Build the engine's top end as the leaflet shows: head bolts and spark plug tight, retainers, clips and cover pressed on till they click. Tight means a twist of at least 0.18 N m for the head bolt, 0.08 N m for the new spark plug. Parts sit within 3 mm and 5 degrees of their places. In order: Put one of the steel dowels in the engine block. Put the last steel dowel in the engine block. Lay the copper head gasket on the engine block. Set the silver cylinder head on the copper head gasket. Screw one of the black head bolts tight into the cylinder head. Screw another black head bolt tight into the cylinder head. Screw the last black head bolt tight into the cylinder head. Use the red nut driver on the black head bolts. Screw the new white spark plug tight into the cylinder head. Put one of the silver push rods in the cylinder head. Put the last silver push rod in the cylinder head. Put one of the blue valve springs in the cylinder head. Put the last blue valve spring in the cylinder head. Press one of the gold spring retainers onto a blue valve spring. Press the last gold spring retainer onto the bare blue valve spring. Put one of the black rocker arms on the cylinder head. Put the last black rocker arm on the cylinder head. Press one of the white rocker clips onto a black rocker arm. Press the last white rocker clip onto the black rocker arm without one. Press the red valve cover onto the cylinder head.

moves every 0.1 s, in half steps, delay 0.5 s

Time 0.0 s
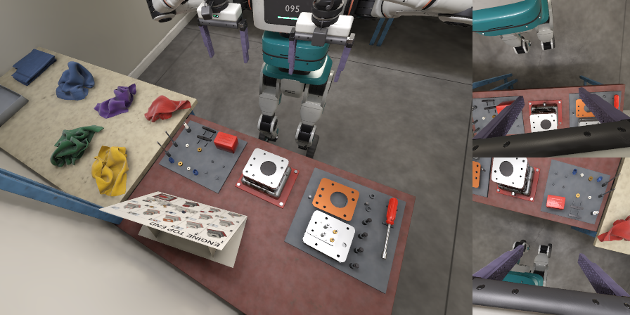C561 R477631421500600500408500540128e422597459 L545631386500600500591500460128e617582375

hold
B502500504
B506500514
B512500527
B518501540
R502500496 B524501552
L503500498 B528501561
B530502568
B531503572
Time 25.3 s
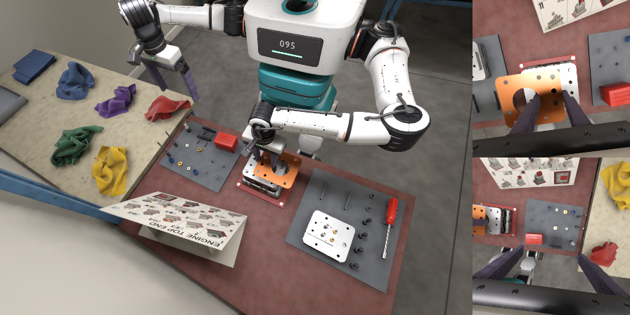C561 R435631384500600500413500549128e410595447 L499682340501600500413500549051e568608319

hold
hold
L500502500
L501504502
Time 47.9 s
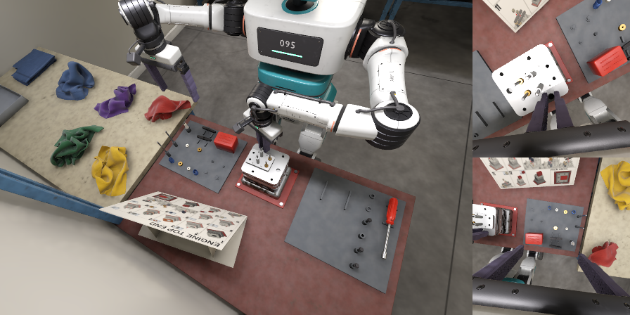C561 R435631384500600500413500549128e410595448 L503679352500600500421500561015e570607318

L500500500500382500500e497490502
L500500500500384500500
L500500500500384500500
L500500500500382500500e501488502
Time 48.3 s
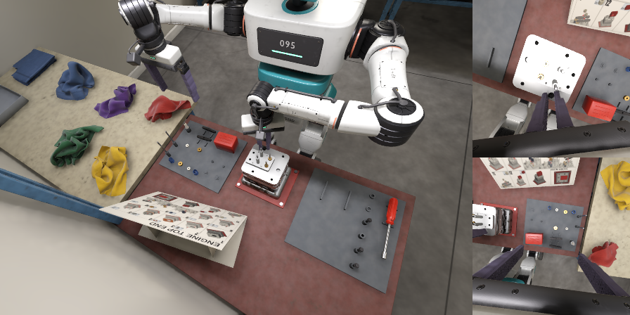C561 R435631384500600500413500549128e410595448 L503677352500600500403500476015e570604319

L500498500500382500500
L500498500500382500500
L500500500500382500500e500486503
L500504500500382500500
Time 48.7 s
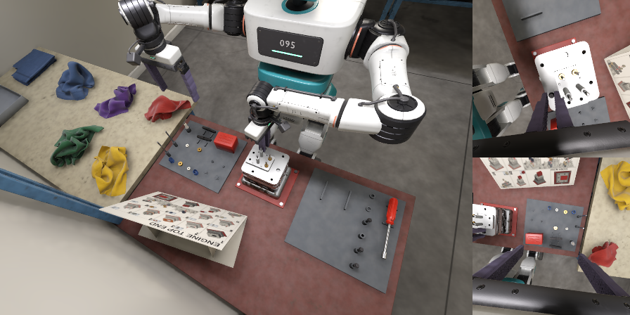C561 R435631384500600500413500549128e410595448 L503677352500600500457500410015e570602319

L500506500500382500500
L498506501501382502500e500488503
L498506501501388502500
L500504500500416500500
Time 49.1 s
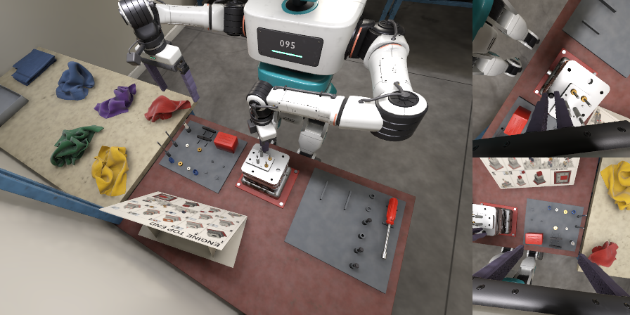C561 R435631384500600500413500549128e410595448 L503677352500600500545500410015e570599320

L500500500500448500485
L500500500500476500500
hold
hold
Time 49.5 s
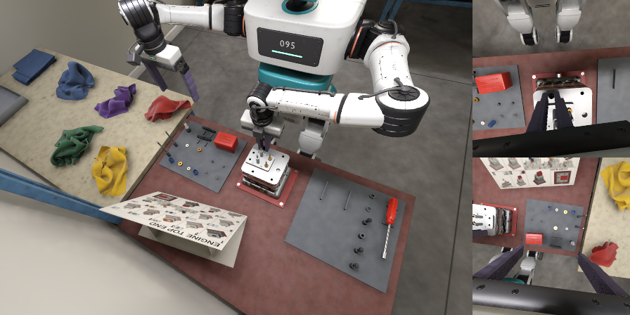C561 R435631384500600500413500549128e410595447 L503679352500600500597500478015e570597320

L500500500
hold
hold
L500500500500550500500e502500499
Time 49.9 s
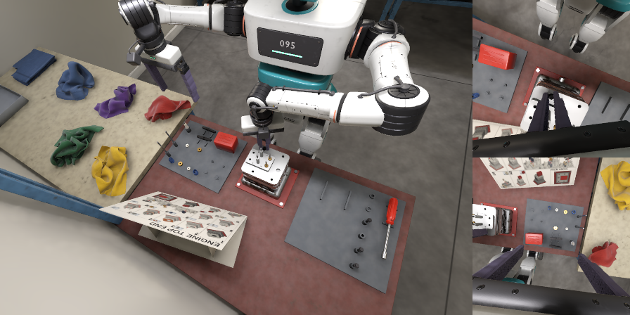C561 R435631384500600500413500549128e410595447 L503679352500600500600500502009e569597320

L500500500500600500500
L500500500500616500500
L500500500500616500500e500514497
L500500500500618500500
L500500500500618500500e499512498
L498500501500618500500
